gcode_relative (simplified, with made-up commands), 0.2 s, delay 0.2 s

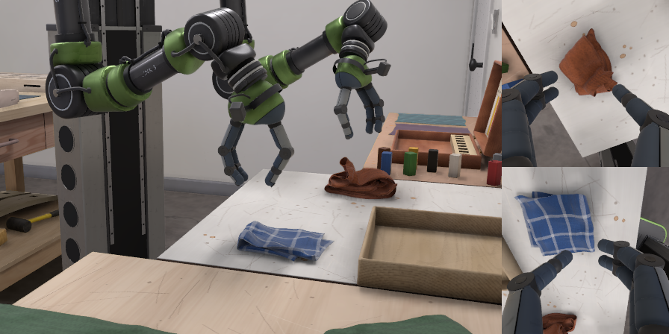R 492 -152 926, 0 0 -100, -91 -40 0, 32, tips 0 -25 146, 12 24 147, -12 24 147. L 462 223 956, 23 1 -97, -8 -100 -3, 70, tips 0 44 146, 12 -43 146, -12 -42 147. Base. Camera 1098 -855 1160, -64 73 -23, 75 66 1

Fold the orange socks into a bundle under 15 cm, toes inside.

T1 G91 G1 X-4.2 Y1.6 Z2.5 A-0.1 B-0.3 C0.0 S32.2
T2 G91 G1 X-4.4 Y1.6 Z1.7 A0.0 B-0.2 C0.0 S70.2
M100 (base) -2.3 0.9 0.0
